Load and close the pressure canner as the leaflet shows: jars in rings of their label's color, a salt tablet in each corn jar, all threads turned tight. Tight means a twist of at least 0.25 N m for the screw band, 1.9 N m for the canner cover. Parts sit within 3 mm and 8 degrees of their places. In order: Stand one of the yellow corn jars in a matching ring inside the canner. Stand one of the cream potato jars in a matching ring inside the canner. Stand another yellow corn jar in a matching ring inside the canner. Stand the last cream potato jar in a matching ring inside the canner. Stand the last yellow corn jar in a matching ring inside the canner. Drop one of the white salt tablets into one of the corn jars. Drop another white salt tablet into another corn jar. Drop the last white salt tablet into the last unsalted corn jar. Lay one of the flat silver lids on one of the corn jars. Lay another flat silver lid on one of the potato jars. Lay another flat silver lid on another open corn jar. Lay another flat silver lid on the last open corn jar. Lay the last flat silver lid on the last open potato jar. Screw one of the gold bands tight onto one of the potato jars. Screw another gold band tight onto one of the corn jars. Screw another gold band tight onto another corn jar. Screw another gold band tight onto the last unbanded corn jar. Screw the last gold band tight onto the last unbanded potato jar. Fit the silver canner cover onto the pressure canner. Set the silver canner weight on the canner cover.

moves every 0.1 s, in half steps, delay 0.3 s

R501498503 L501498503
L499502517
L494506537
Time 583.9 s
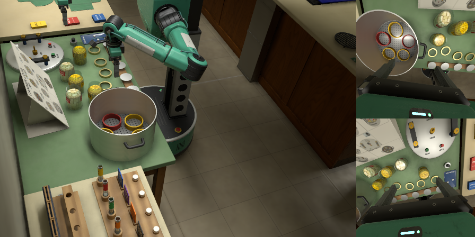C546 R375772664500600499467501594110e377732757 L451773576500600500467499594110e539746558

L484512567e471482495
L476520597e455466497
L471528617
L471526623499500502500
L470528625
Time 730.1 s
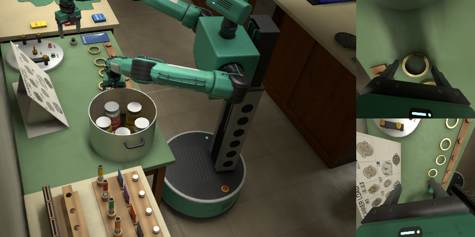C546 R391771628499600500573500569079e463731686 L448852611501600500400501499090e487747543

L503498499500500500460
L503500499500500500460
L503500499500500500490
L503496499500500500490
L503478499500498500490
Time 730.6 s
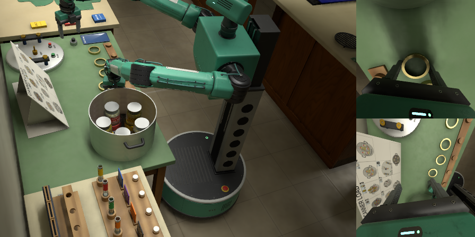C546 R391771628499600500573500569079e463731686 L448853611501600500400501499073e487750541

L503454499499496502500
L500418500499494502500
L502390501500494500500e511436485
L502376496501494498500e515428483
L504376491500494500500e517432479
L505378480500492500500e521434470
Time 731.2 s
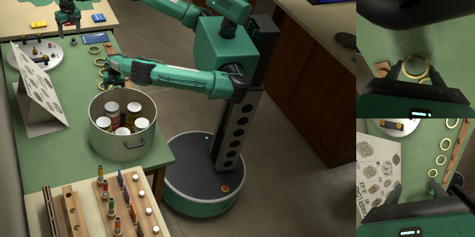C546 R391771628500600500573500569079e463731686 L448843611500600500400500496072e488744540

L509386467500492500500e523440460
L515402441501492498500e529444438
L521424413501490498500e534452419
L526450393500490500500e540462406
L530470386500490500500e542476402
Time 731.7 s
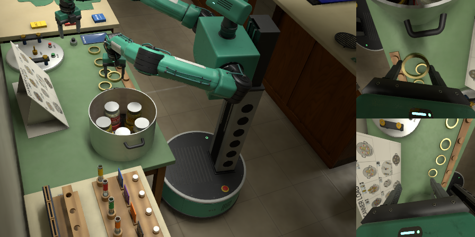C546 R391771628500600500573500569079e463731686 L449811607500600500401500489072e493724532

L530486384500490500500e543488403
L529496381498492499500e547494405
L531500378498494499500e551500407
L530500379498494499500e556504409
L531500378500492500500e561506412
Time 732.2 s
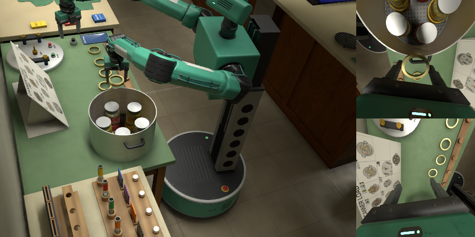C546 R391770627499600500573500569079e463731686 L455799581500600501402500480072e505714507

L530500379500492500500e563510417
L530500379498492499500e566514421
L531508382498492499500e565520427
L530528390500492500500e558528437
L526546404500492500500e547534447
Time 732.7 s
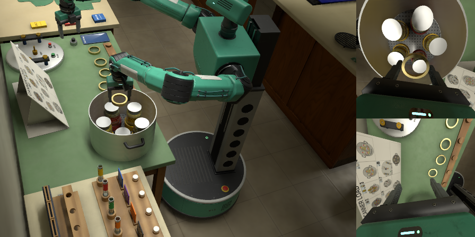C546 R391770627499600500573500569079e463731686 L463799548500600501403500474072e522714482

L517552440498492499500e521532470
L508544473498494499500e498522490
L503526495
hold
hold
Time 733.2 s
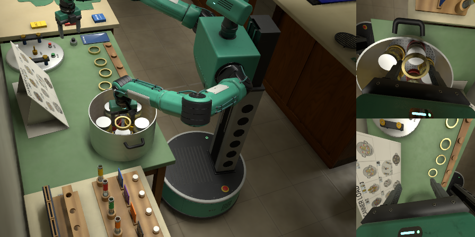C546 R391770627499600500573500569079e463731686 L470808522500600501406500467072e537721466

hold
hold
hold
hold
L501498503
hold
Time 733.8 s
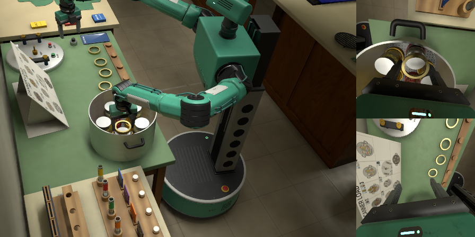C546 R391770627499600500573500569079e463731686 L470811521500600501406501466072e537722466

hold
hold
L503512499
L503524499e491526496
L503526499e491536491
L503522499e493532492
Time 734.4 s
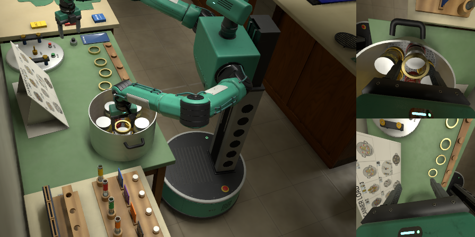C546 R391770627499600500573500569079e463731686 L470811522500600501406500466072e536722466

L502514501
L502510501
L501506503
L502506501
L502504501
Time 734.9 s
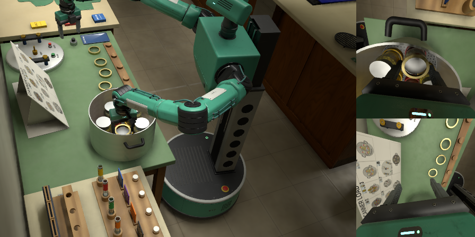C546 R391770627499600500573500569079e463731686 L470817521500600501406501466072e535728464

L502504501
L502502501
hold
hold
L502504501
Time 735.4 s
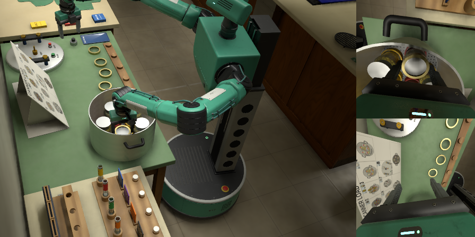C546 R391770627499600500573500569079e463731686 L470819521500600501406501466072e535729464

L502510501500508500500
L502508501500548500500
L502504501500590500500e497514496
L502504501500614500500
L502504501500618500500e497516496
L501504503500618500500
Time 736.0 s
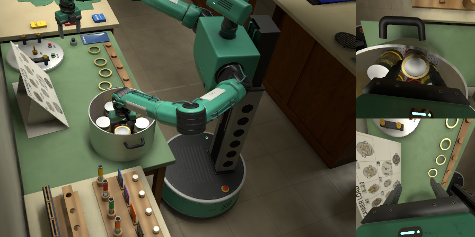C546 R391770627499600500573500569079e463731686 L470820521501600501402501479072e534730464

L501504503500618500500e496514498
L501504503502618501500
L503504504500618500500e496514498
L503504504500618500500
L503504504500618500500e496514498
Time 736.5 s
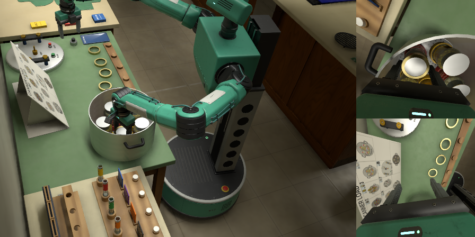C546 R391770627499600500573500569079e463731686 L469821521500600500434500575072e534733463

L503504504500618500500
L503504504500620500500e496512500
L503504504501620498500
L505504503501618498500e496512500
L505504503500618500500
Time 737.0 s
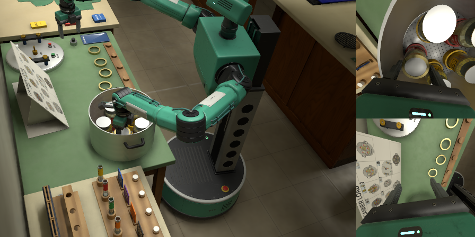C546 R391770627499600500573500569079e463731686 L469821522500600500535500594072e535736462

L505504503500618500500e498508499
L505504503501618498500
L505504503501618498500
L505504503500620500500e499512497
L506504501500618500500
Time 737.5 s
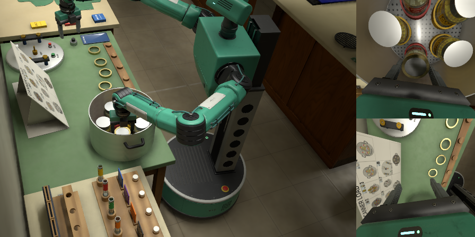C546 R391771627499600500573500569079e463731686 L469821522500600500599500512072e535738461

L504504500501618498500e495508502
L504504500499618497500
L504504500498618499500
L504504500500618500500e498510499
L504504500500620500500
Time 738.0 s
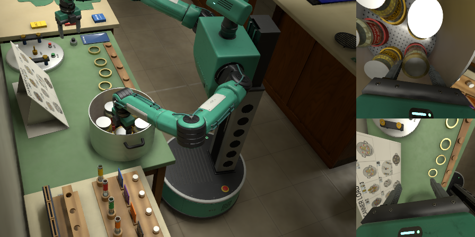C546 R391770627499600500573500569079e463731686 L470821522500600501558501418072e536741460

L504504500498612499500
L504502500498570499500e494502504
L504502500500526500500
hold
hold
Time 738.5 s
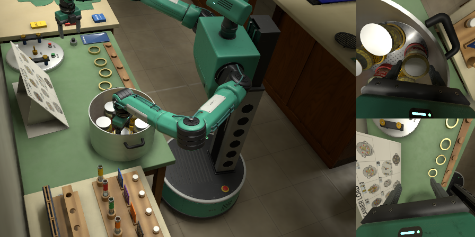C546 R391770627499600500573500569079e463731686 L470821522500600501456501410072e536743460

L504502502498500499510
L504502502498494499500
L500498500500462500500
L499494502500428500500
L499494502500414500500e493492506
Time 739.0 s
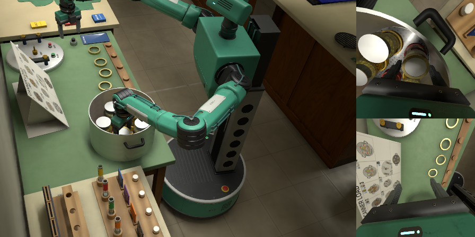C546 R391770627499600500573500569079e463731686 L470822521500600501446501416082e536742460

L502496501500416500500
L502496501500418500500
L502498501500418500500e497500501
L502498501499418502500
L502498501499424502460e496496503
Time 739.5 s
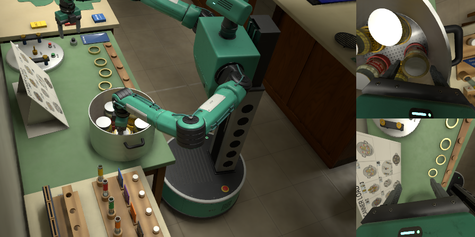C546 R391770627499600500572500569079e463731686 L470821521500600501502501400082e536741460

L502498501500452500460
L502498501500482500460
L502498501500498500490
L502500501500504500490
L502506501500520500490
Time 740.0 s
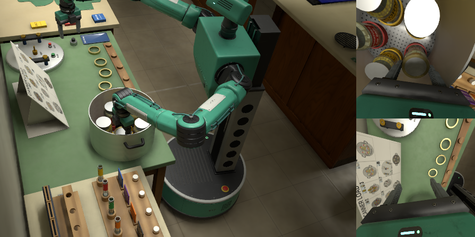C546 R391770627499600500573500569079e463731686 L470821521500600501563500422072e536741461

L502512501500540500500
L503518499500566500500e495510502
L503524499500584500500e496514500
L503522499501582498500e492514503
L503522499501572498500e492514503
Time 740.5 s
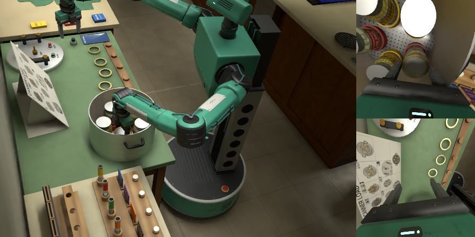C546 R392770627499600500573501569079e463731686 L469821522500600500552500415072e535741461

L503522499501568498500e496514500
L503522499500568500500e495512502
L503520499500568500500
L503520499499566497500
L504520500499544497500
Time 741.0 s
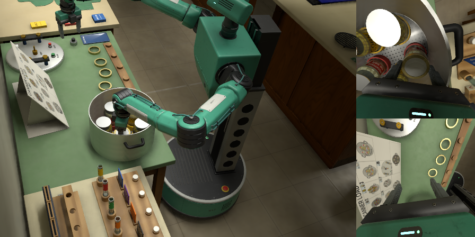C546 R392770628499600500573501569079e463731686 L469822521500600501486501401072e536742460

L504520500
hold
hold
L504506502500504500500
L505494503501500498500
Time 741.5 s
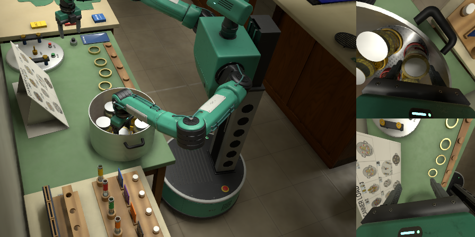C546 R392770627499600500573500569079e463731686 L469822521499600501448501414072e536743460

L505492503
hold
L503494504500500500500
L501496503500500500510
hold
L502498501
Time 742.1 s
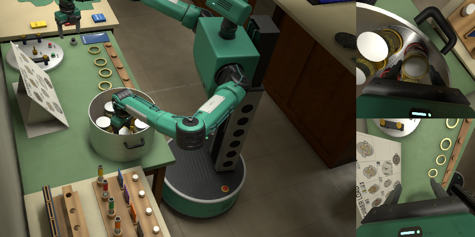C546 R391771627500600500573500569079e463731686 L469822521500600501448501414072e536743460

hold
R504500502 L502496501
R514498502500492500500 L502478501
R527504504500486500511 L502454501e504478502
R544540505499484502500 L499418497e511462501
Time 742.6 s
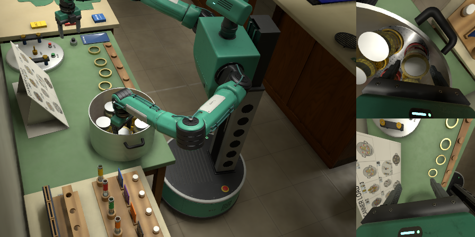C546 R391770627499600500573500569079e463731686 L469822522500600501448501414082e536743460

R557582507500484500500 L496392489500498500500e515458501
R560604508498486499500 L487392476500486500500e515462501
R559610506498486499500 L479408461500470500500e513468502
R559608506500486500500 L476436453500440500500e507476503
R557608505500486500500 L476460453500414500500e503484504
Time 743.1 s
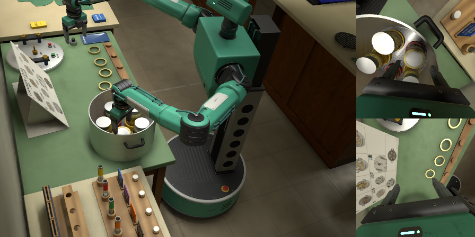C546 R399779628499600500564501576090e464734695 L469806520500600501449501414082e539736460

R559608506501484498500 L475474450498402499500e500488504
R559608506501484498500 L472480447498400499500e497488505
R557608505498486499500 L468484441500400500500e495490506
R557608505498488499500 L465488435500400500500e490494506
R553608505500488500500 L461492428500400500500e487494509
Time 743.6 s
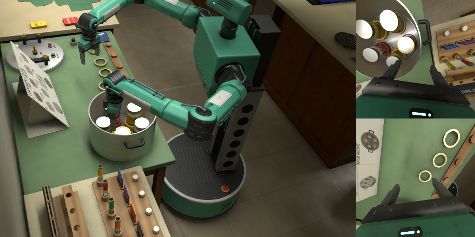C546 R415809630499600500553500585090e467747707 L462790509500600501507501400082e542729460

R547604504500488500500 L457494422498400499500
R533582505500488500500 L456494420498400499500
R521556503500490500500 L459498423498400499500e473502516
R510526502 L466504435499400502500e474496517
L473508450499402502500
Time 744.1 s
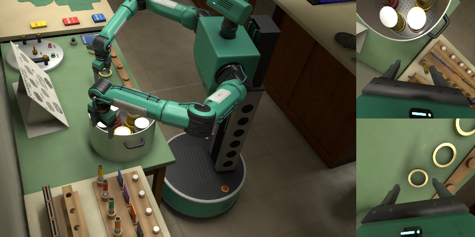C546 R428838631499600500543500590090e468759712 L451787490500600502584501446082e540727461

R502498501 L483512470497408501500
L492516483498416499500e482504509
L498510495500448500500e488500507
hold
hold
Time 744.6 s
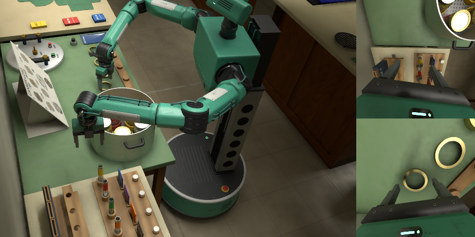C546 R431846631499600500539500592090e468763712 L442789475500600501594500533082e535728464

L502498501500500500500
L502498501
hold
hold
R501498503
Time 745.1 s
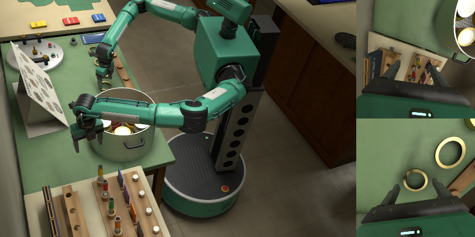C546 R431846631499600500539500592090e468763712 L442790473500600501584499554082e535727465

L504498502
R499498502
hold
hold
hold
R502510501
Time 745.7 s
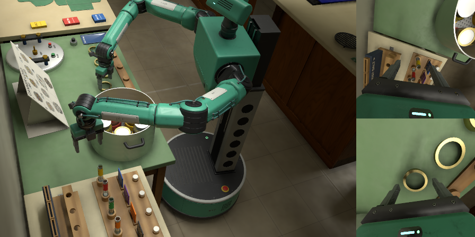C546 R431846631499600500539500592090e468763712 L442790474500600501584499554082e535727465

R502522501
R501528503
R502526501
R502516501
R502508501
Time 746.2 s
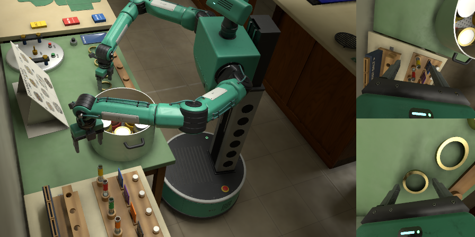C546 R431849631499600500539500592090e468764711 L442790474500600501584499554082e535727465

hold
R502500501500498500460
R502498501500498500460
R502498501500500500460
R502498501500502500460
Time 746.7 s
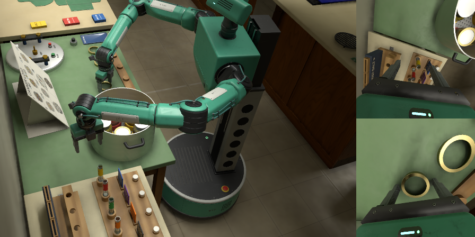C546 R430853631499600500539500592090e468766711 L442790474500600501584499554082e535727465

R502494501500500500490
R504478497500496500490
R506456492499490502490
R518426475499486502500e495464496
R529404458500484500500e490454484
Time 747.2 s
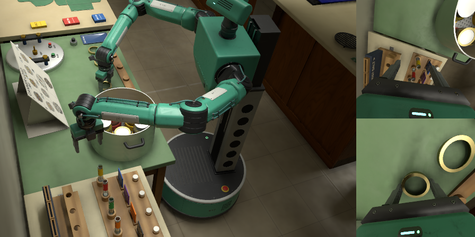C546 R431852631499600500538500593072e468766711 L442791474500600501584499554082e535727465

R537398445501484498500e487454472
R541402437501486498500e483458461
R542406434500488500500e483458457
R545408433500488500500e484460455
R546406431500484500500e484454446
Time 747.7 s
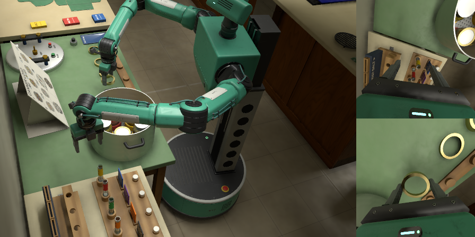C546 R437831621499600500526500597072e467756709 L442790474500600501584499554082e535727465

R547412429500482500500
R549420424498480499500
R553432416499480497500
R558460410501482498500
R564486402500484500500
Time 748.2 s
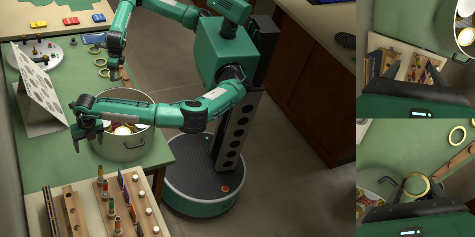C546 R449806602499600500512500599072e463744696 L442790474500600501584499554082e535727465

R567498396499482502500e490492396
R564498397497480501500e496494392
R566498398498482499500e502498388 L503496504
R565500400498484499500
R566502398500486500500
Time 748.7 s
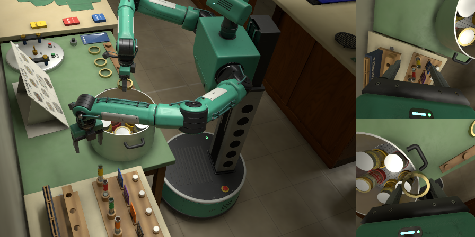C546 R465799576499600500494500600072e459739672 L442791473500600501584499554082e535727465

R566506398500486500500
R560526406497482501500
R554546419497480501500
R533552449498484499500
R515544478498488499500
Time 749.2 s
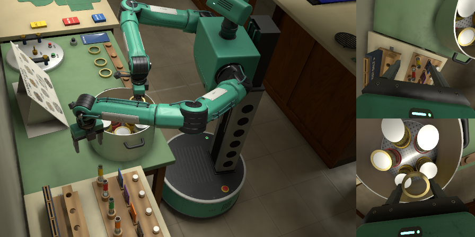C546 R483801548500600500479500598072e462739641 L442790473500600502584499554082e535727465

R503526499
hold
hold
R504498502
R502500501
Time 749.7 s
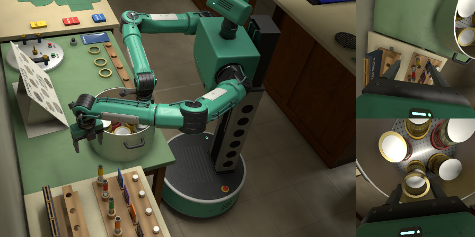C546 R488812538500600499469501595072e465746628 L442790474500600501584499554082e535727465

R501510503
R501522503
R501524503
R501522503
R501516503
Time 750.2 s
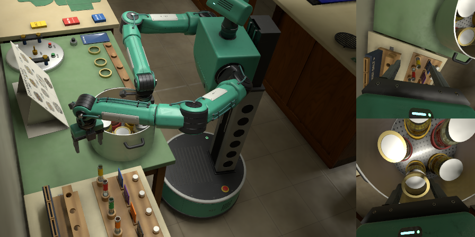C546 R489813538500600499469501595072e465747628 L442790473500600502584499554082e535727465

R502510501
R502504501
R501504503
R501504503
R501506503
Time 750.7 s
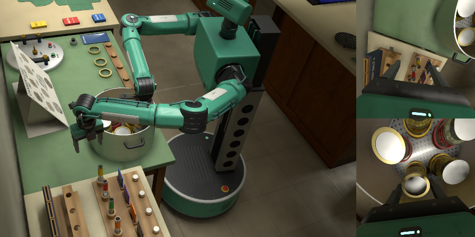C546 R488818538500600499469501595072e465750628 L442790474500600501584499554082e535727465

hold
R501502503
hold
hold
R501506503
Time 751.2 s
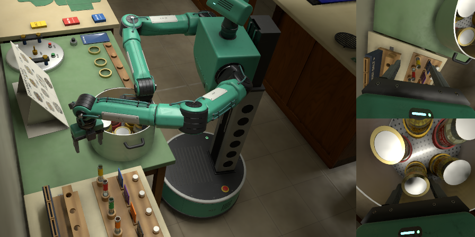C546 R488819538500600499469500595072e465750627 L442790474500600501584499554082e535727465

R501512503500506500500
R501512503500544500500
R503506504500586500460e502496496
R505504503501608498490
R505504503498612499490
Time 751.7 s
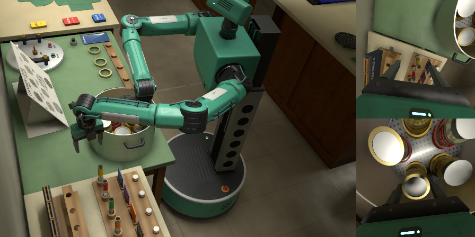C546 R488821538499600499474500597071e465751627 L442790474500600501584499554082e535727465

R505504503498612499490
R504504500498612499500
R504504500498610499500
R504506500497612501500
R503506499497612501500
